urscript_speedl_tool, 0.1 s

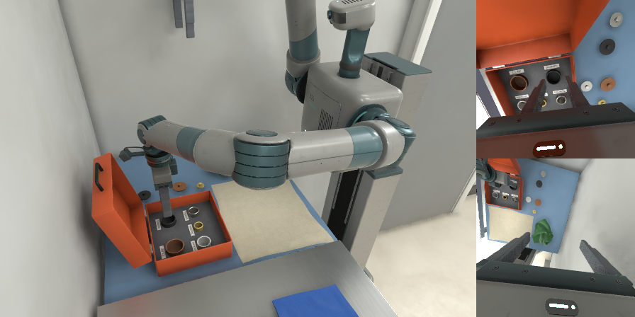R -168 235 1067, 0 100 0, -39 0 92, 128. L -206 661 698, -1 100 0, -31 0 95, 50. Base. Camera 749, 1 57 82, 100 -2 0

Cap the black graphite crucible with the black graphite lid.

speedl(in_tool([0.000, -0.003, -0.001, 0.00, 0.00, 0.00]), a=5) # right
rq_move(0) # right
speedl(in_tool([0.014, 0.188, -0.048, 0.00, 0.00, 0.00]), a=5) # left
rq_move(164) # left
set_base([0.000, 0.000, 0.00])
